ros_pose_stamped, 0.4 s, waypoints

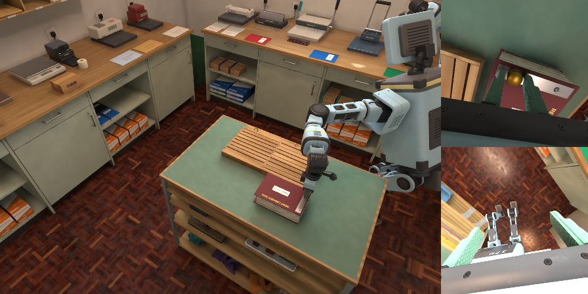R 382 -202 434, 0 0 -100, 0 -100 0, 110. L -70 769 93, 0 0 -100, -62 78 0, 30. Base. Camera -629 1488 1166, 65 -32 -69, -44 -90 0
right_pose: {position: {x: 0.3819, y: -0.2019, z: 0.4340}, orientation: {x: -1.000, y: 0.000, z: 0.000, w: 0.000}}
right_gripper: {position: 0.1100}
left_pose: {position: {x: -0.0695, y: 0.7687, z: 0.0928}, orientation: {x: 0.331, y: -0.944, z: 0.000, w: 0.003}}
left_gripper: {position: 0.0299}
base: {forward: 0.0000, left: 0.0000, turn_left: 0.000}

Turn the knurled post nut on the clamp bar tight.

right_pose: {position: {x: 0.3817, y: -0.2019, z: 0.4340}, orientation: {x: -1.000, y: 0.000, z: 0.000, w: 0.000}}
left_pose: {position: {x: -0.0698, y: 0.7686, z: 0.0927}, orientation: {x: 0.626, y: -0.780, z: 0.001, w: 0.002}}
